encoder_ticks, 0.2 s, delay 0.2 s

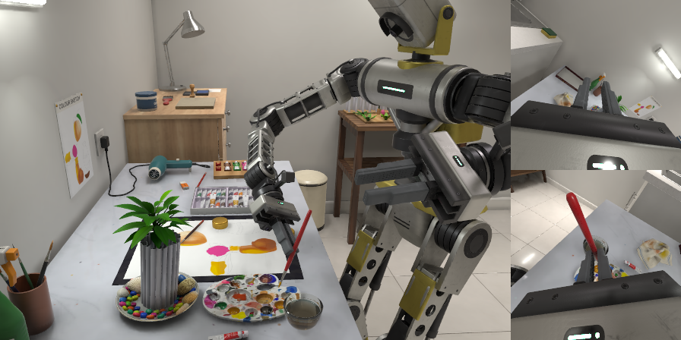R joints 60 25 -88 87 -70 26 93, 437 98 122, 5 87 -48, 86 21 47, 8. L joints 109 101 -111 117 -103 5 -143, 497 396 386, 96 -28 -10, -20 -86 47, 22. Torso joints 426. Base. Camera 812 762 572, -38 -86 -34, -91 40 0
2733,2333,1042,3043,1254,2349,3107,8,3290,3196,785,3380,880,2108,420,22,426,0,0,2048

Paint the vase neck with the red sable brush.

2731,2318,1037,3031,1249,2341,3110,0,3289,3195,785,3380,881,2106,419,22,426,0,0,2048
